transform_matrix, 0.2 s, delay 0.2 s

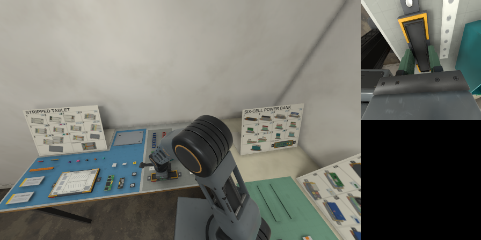R 289 288 852, 0 0 -100, 98 19 0, 33. Base. Camera 22 173 1530, 72 6 -69, 8 -100 0
matrix: -0.192 0.981 -0.002 0.289 0.981 0.192 0.002 0.288 0.003 -0.001 -1.000 0.852; gripper: 0.033
base: 0.000 0.000 0.000

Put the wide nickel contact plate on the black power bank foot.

matrix: -0.192 0.981 -0.003 0.290 0.981 0.192 0.002 0.290 0.003 -0.003 -1.000 0.863; gripper: 0.040
base: 0.000 0.000 -0.001
